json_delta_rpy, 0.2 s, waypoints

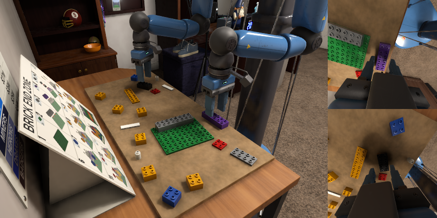R 424 -185 71, 0 0 -100, -87 -49 0, 43. L 341 174 60, 0 0 -100, -100 -4 0, 43. Base. Camera 776 605 446, -41 -74 -54, -86 51 -4

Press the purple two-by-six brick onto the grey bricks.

{"right": {"position": {"x": 1.0, "y": -9.7, "z": -9.5}, "rotation": {"roll": 0.0, "pitch": 0.0, "yaw": -1.5}}, "left": {"position": {"x": 0.2, "y": 0.7, "z": 0.8}, "rotation": {"roll": 0.1, "pitch": 0.0, "yaw": 0.9}}, "base": {"forward": -0.3, "left": 0.0, "turn_left": 0.0}}
